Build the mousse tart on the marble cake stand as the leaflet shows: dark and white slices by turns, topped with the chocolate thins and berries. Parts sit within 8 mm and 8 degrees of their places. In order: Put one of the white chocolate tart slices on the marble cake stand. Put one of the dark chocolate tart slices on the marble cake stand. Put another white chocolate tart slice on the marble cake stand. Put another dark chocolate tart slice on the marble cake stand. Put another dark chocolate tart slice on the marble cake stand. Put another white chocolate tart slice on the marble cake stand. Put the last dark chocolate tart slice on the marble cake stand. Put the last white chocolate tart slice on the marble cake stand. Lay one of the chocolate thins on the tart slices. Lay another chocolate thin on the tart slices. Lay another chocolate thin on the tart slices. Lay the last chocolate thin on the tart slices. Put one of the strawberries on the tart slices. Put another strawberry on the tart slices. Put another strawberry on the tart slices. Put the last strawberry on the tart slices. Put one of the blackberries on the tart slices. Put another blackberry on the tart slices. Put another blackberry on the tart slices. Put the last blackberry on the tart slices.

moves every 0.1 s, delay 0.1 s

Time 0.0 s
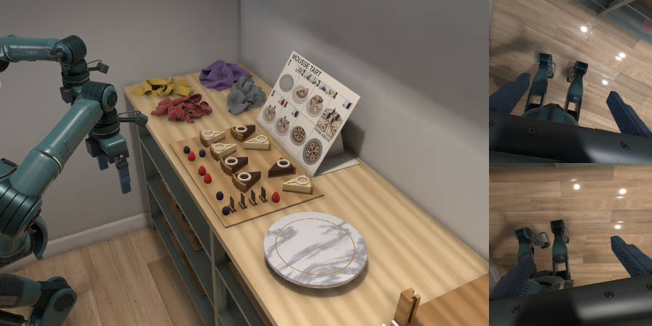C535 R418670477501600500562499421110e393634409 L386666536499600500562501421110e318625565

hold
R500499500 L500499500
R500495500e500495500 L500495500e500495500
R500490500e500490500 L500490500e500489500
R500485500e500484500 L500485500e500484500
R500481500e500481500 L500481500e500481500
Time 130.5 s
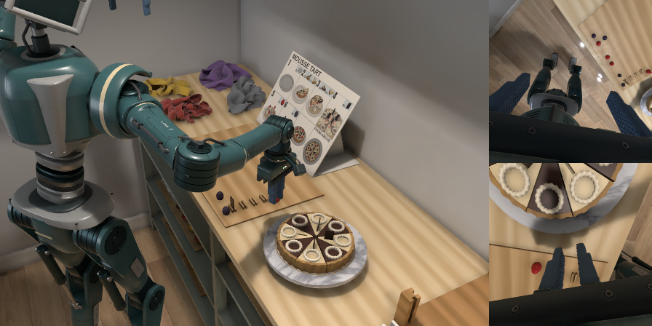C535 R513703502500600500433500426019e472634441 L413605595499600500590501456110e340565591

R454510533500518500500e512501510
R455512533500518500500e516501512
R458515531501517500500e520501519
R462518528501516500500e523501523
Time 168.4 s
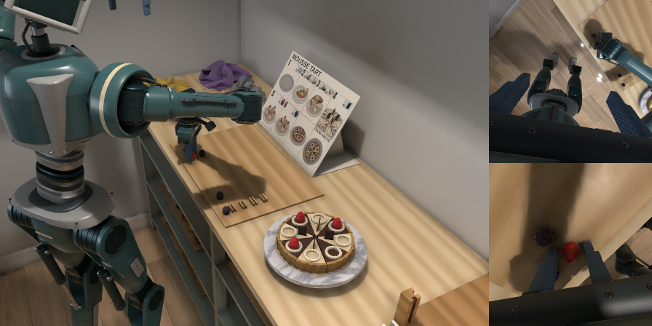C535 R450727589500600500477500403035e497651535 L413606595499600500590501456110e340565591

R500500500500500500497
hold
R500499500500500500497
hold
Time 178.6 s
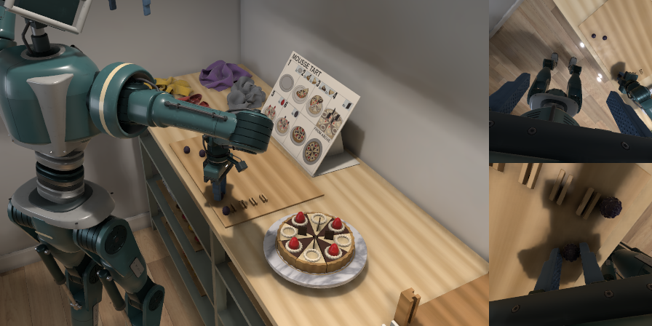C535 R476727535500600500462500408027e499635475 L413606595499600500590501456110e340565591

R500500500500500500497
hold
hold
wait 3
R501491499
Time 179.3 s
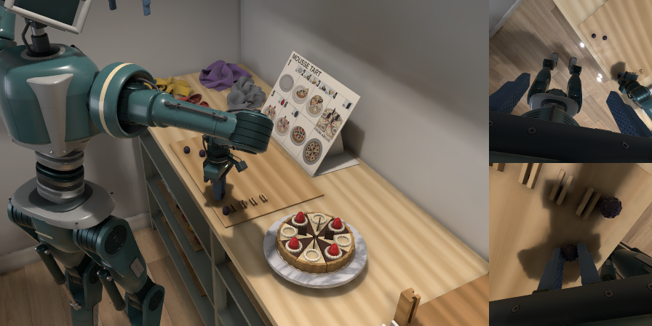C535 R476727535500600500462500408021e499635475 L413606595499600500590501456110e340565591

R503482496
R511475487
R520473478
R528475469e471489451
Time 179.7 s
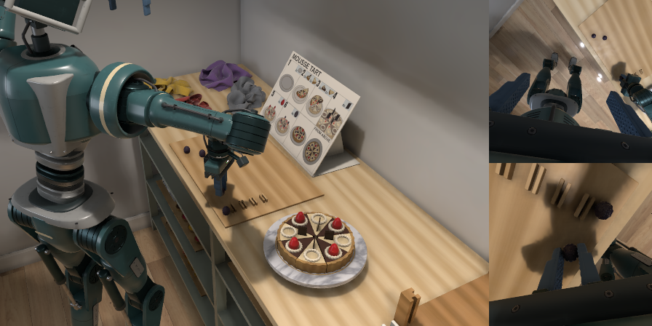C535 R478721533500600500462500407021e497632469 L413606595499600500590501456110e340565591

R531478464e466489453
R533482462e466489460
R535485461e469488469
R536487461e471491474
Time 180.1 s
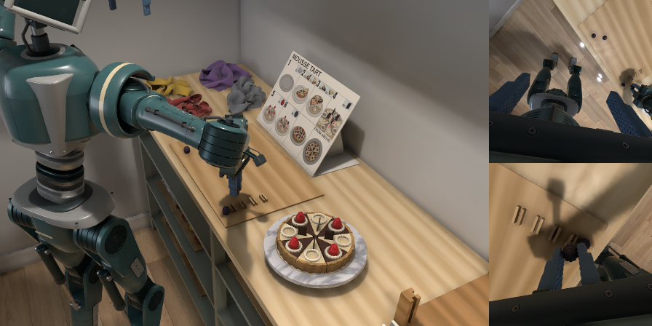C535 R490712519500600500462500408021e483627450 L413606595499600500590501456110e340565592

R536488461e474493479
R536488460500501500500e477494483
R535490461e482496488
R536491461e486498491
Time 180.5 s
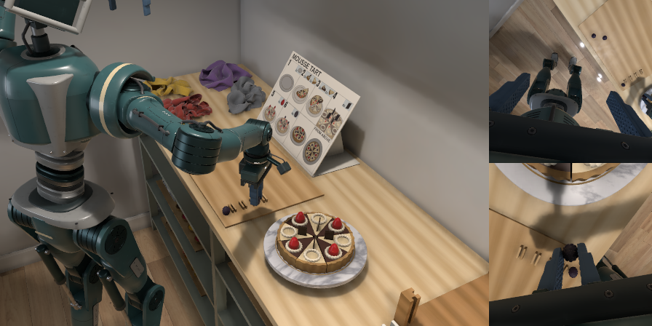C535 R504707502500600500461500408021e471624441 L413606595499600500590501456110e340565592

R535492461e491500494
R532494465e494500496
R526499471
R518505480
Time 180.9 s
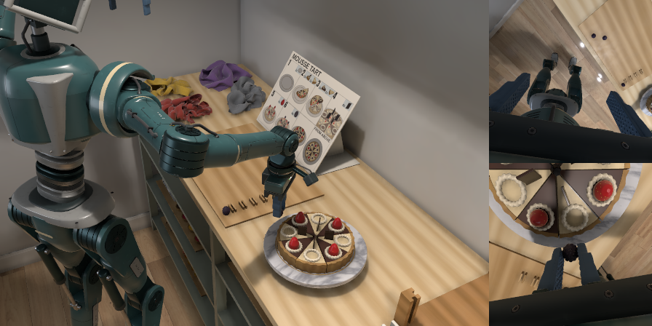C535 R519703486500600500461500408021e467623438 L413605595499600500590501456110e339565592

R510508489
R504507496
hold
hold
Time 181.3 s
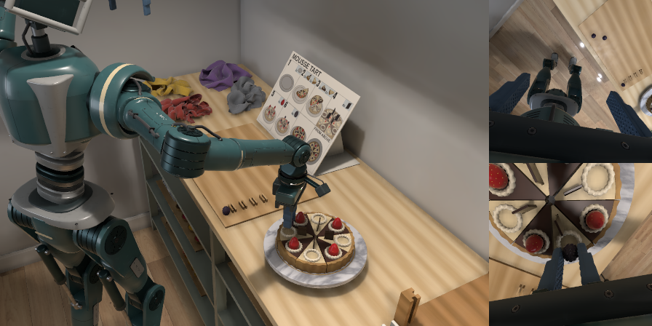C535 R524706480500600500461500408021e467624438 L413605595499600500590501456110e340565591

hold
R500505501
R499510502
R499513502
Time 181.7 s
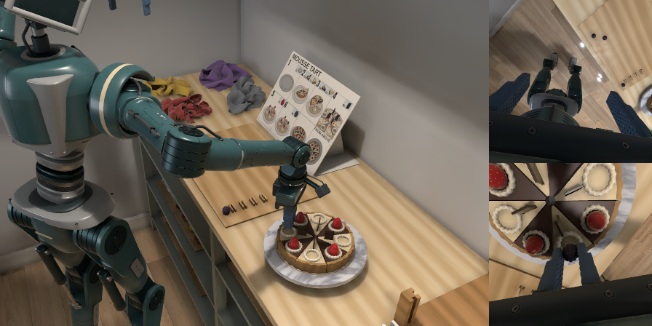C535 R524707480500600500461500408021e468624438 L413606595499600500590501456110e340565591

R500512500
R501509500
R500506500500500500511
hold
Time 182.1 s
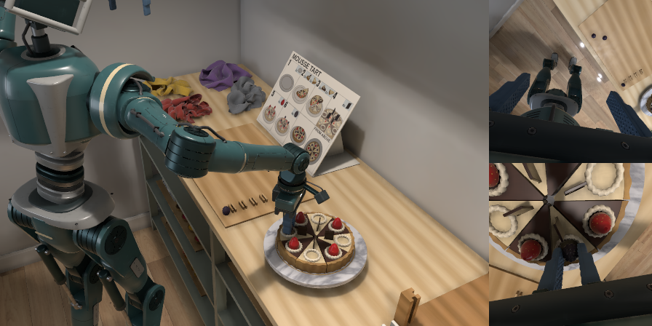C535 R524712481500600500461500408021e469625439 L413606595499600500590501456110e340565591

R500501500
hold
hold
hold
R499492501
